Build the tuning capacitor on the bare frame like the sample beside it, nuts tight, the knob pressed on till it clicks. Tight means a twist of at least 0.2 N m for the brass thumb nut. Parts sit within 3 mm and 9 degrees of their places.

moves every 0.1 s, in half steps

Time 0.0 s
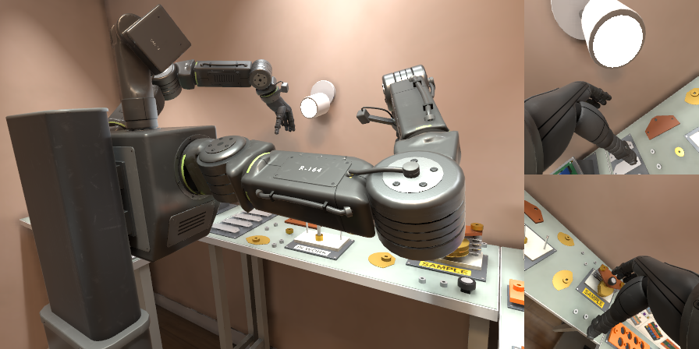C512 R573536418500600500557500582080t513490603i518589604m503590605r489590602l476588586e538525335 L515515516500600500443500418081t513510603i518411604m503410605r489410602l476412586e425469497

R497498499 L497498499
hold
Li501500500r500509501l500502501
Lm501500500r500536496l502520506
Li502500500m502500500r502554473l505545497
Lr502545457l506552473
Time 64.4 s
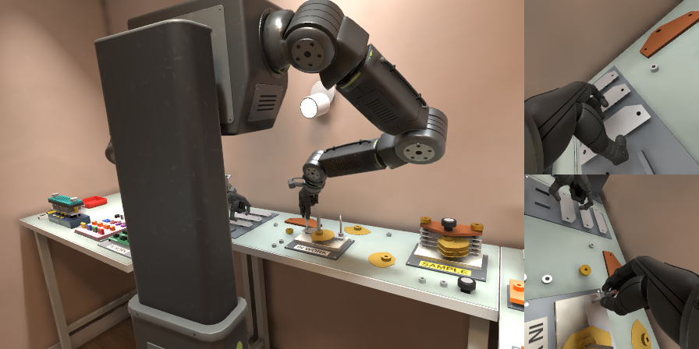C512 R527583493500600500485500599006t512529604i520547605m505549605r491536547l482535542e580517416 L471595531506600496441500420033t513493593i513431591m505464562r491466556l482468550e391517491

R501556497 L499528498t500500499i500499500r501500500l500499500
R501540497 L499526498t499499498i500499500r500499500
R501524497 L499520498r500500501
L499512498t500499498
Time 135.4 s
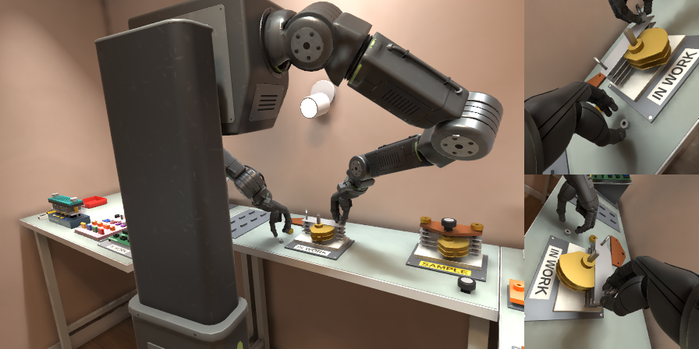C512 R551582476500600500460500592007t513529604i520549605m505548605r492536548l482535544e586510391 L505593488500600500422500437028t513481604i520440605m505440605r491466555l482467550e437507513

Lt500501500i500501500m500501500r500500501l501500500
R499500498r500500499 Lt500496499i500503499m500502499r501500500
Rl500500499 L498502501t500501501i500501500m500500501r500500501
L498508501i500500501
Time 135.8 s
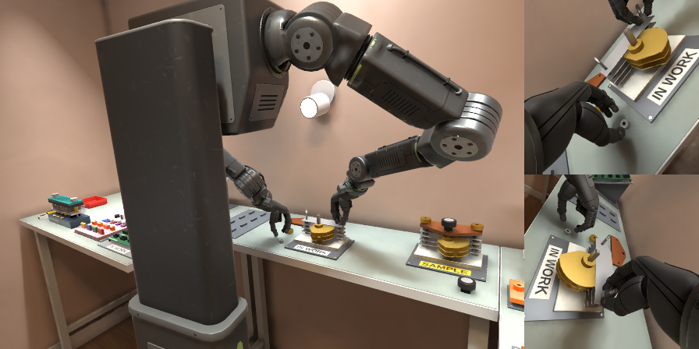C512 R551583476500600500460500592007t513529604i520549605m505548605r492536548l482535544e586511391 L505593488500600500422500437024t513479604i520442605m505442605r492466555l482467550e437507513

Rt501508498 L499516498i500499501
L499522498t500501500
Ri499494498 L499526498
L497524499
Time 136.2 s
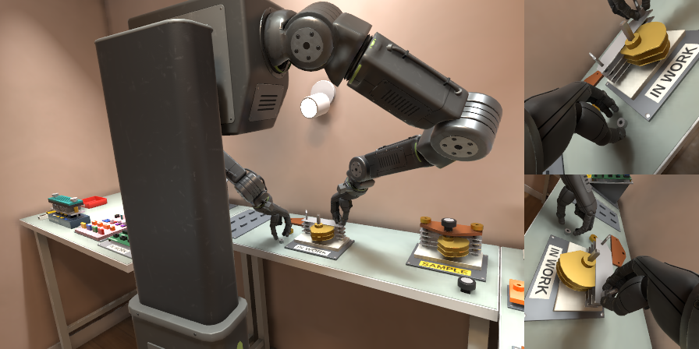C512 R551583476500600500460500592007t513529604i520549605m505548605r492536547l482535543e586511391 L505595488500600500422500437026t513480605i520441606m505442606r492466555l482467550e438509512

L497520499502502499500t500496500i500505500m500504500
Rm501497499 L497514499t500491500i500507500m500506500
Rt500509498 L497510499t500489500
Rt500509497m500497498 L499504498500500500500t500495500i500507500m500506500
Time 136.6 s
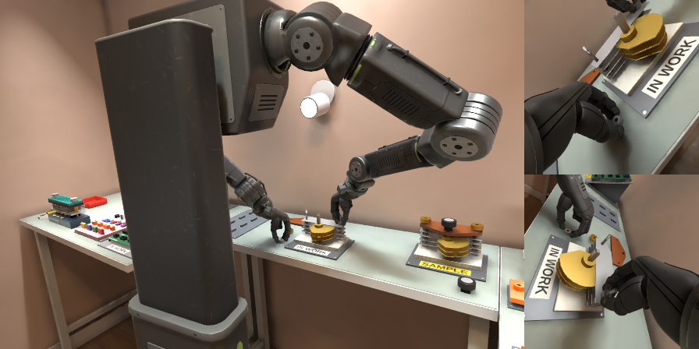C512 R551583476500600500460500592007t513529604i520549605m505548605r492536547l482535543e586511391 L505599488500600500422500438014t513473605i520447606m505447606r492466555l482467550e438511511

Rm500496498 Lt500497500i500504500
Rt501507498m500497498l500501500 L499500498t500496499i499505499m500504499
Rt501505498i499495498m500498499 Lt501490497i499505498m500504498r500500498l500500498
Rl500500501 Lt501489496i499505498
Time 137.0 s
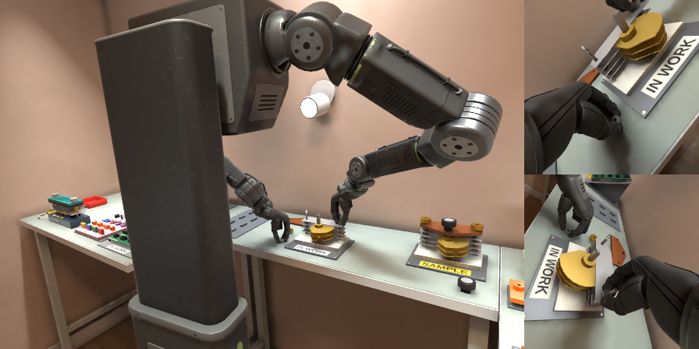C512 R551583476500600500460500592007t513529604i520549605m505548605r492536547l482535543e586511391 L505599488500600500422500438008t512471605i520451606m505450605r492466555l482467549e438511511

Rr500500501 Lt502488496i499506498m500505498r500500497
Ll501500498
Lt501490497r500500498
Lr500500498l501500498
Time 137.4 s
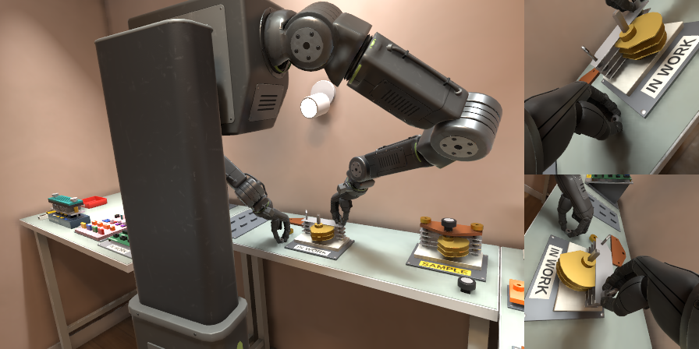C512 R551583476500600500460500592007t513529604i520549605m505548605r492536548l482535544e586511391 L505599488500600500422500438007t513470604i520451606m505450605r492467552l483467547e438511511

hold
Rt500503499i499498499m500499499 L497490499r500500498l500500498
R497496499t500499500i500499500m500499500 L497476499e500484512
R497486499i500501500m500501500 L503448501500502500500r500500498l500500498e502466522
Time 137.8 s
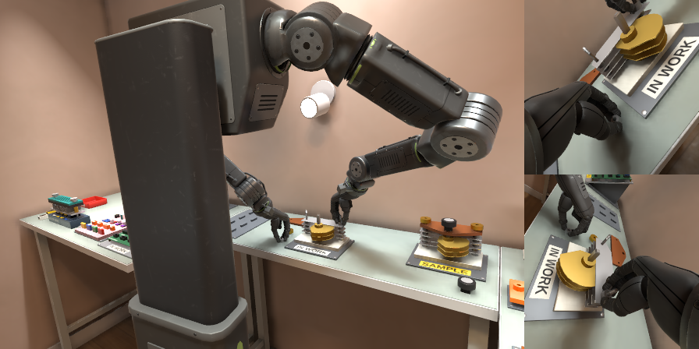C512 R551583476500600500460500592008t513529604i520549605m505549605r492536548l482535544e586511391 L505599488500600500422500438007t512470604i520451606m505450605r492467550l483467545e438511511

R497472499t500498500i500502500m500502500 L511416503500506500500e504448533
R500452496t500498500i500503500m500503500 L530392507500510500500e512432538
R501436494500502500500t500497500i500503500m500503500 L552384512500514500500e528424537
R514436482500506500500t500495500i500506500m500507500r500500501l500500501 L573390515500514500500t502490497r500499499l500499499e544424529
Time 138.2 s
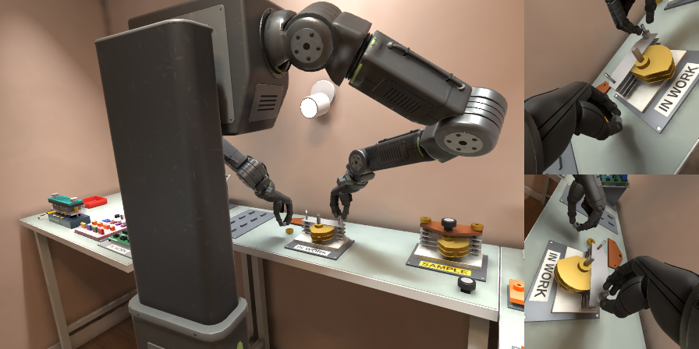C512 R551578476500600500460500592012t512526604i520552605m505551605r492536548l482535544e588508390 L508585489500600500420500440007t512470604i520451606m505450605r492467549l482467544e439501517

R534456460500512500500r500500503l501498503 L591404521500514500500e559430520
R556488435500518500500t500496500i500505500m500506500r500498505 L590428519500512500500e560444510
R572518415500522500500t500492500i500508500m500508500r500499503l500499502 L574458517500510500500
R570536416500522500500t500487500i500513500m500513500l500500501 L549484510r499499500l500499500
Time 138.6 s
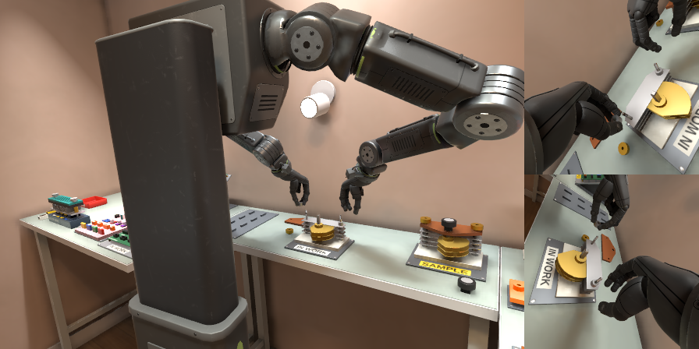C512 R557572469500600500466500594024t512521604i520558605m505558605r492535552l482533546e591500381 L522571492500600500415500447007t513470604i520451606m505451605r492466548l482466543e448491519

R553544434500518500500t500483500i499517500m500516500r500500502l500500501 L525496506
R531538459500512500500t500481500i499518500m500518500l500500501
Rt500481500i500518500m500518500l500500501
R505510492t501485499i500514499m500515500r500500501l500500501 Lr500499499
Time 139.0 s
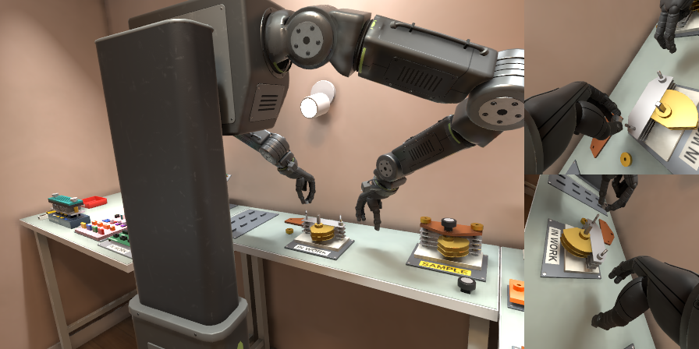C512 R566579459500600501476499597069t512499605i520581606m505580605r492534554l482533548e591496375 L527570493500600500414500448007t513470604i520451606m505451605r491465548l482465543e451491519

Rl500500501
Rr500499501l500500501
Rt500499500m500501500l500500501
L496500498
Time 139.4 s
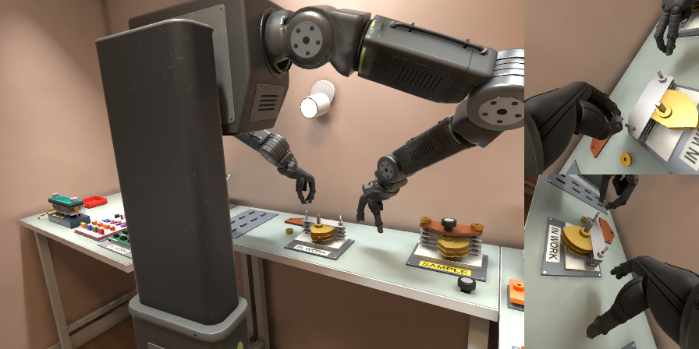C512 R567579458500600500476499597080t513490603i520587605m505589605r492534555l482533549e591496375 L527570493500600500414500448007t513470604i520451606m505451605r491464547l482465543e451491519

Rl501500501 L495508496
L494516494
L495522496
L496522498
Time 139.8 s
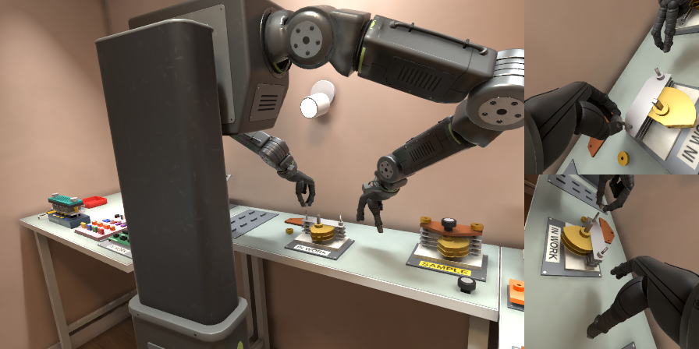C512 R567579458500600500476500597080t513490604i520587605m505589605r492534555l482533550e591496375 L527572493500600500414500448007t513470604i520451606m505451605r491464547l482465543e451493518

L497520499
L497522499
L497534499
L496544498e506526487
